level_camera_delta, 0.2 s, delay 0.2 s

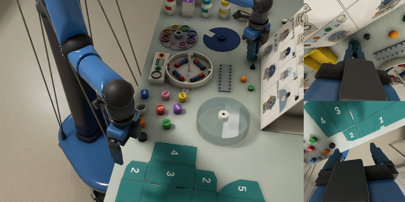R -122 969 692, 0 100 0, -45 0 -89, 94. L 330 1072 1190, 0 100 0, -78 0 -63, 15. Base. Camera 1113, -4 75 66, 100 5 0

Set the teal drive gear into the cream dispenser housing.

R500500500 L491418498500500500494 B500500500
